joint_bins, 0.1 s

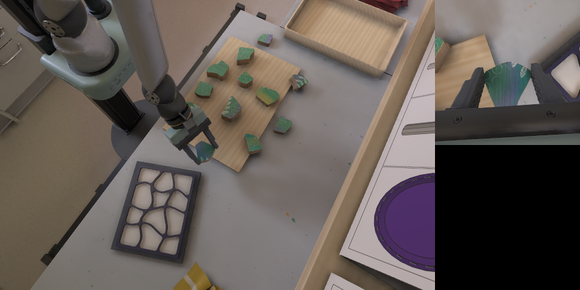R joints -22 31 -33 136 156 23 38, 516 -78 89, 59 -15 -79, -25 -97 -1, 57. Torso joints 528. Camera 673 -229 758, -20 26 -94, 85 53 -3

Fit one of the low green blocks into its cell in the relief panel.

120 132 117 130 132 127 139 102 128
